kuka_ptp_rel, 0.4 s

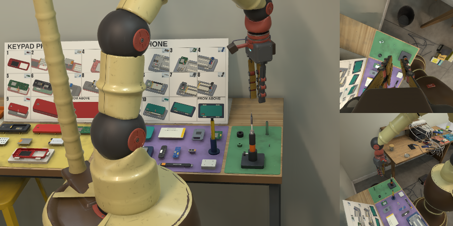R joints -19 15 24 92 0 49 34, 571 187 206, -1 0 -100, -25 -97 1, 25. Torso joints 255. Camera -351 -1052 1021, 39 78 -49, 87 -49 -10

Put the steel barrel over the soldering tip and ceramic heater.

PTP_REL {A1 -1.90, A2 11.16, A3 -1.30, A4 -10.58, A5 0.01, A6 0.60, A7 1.90}
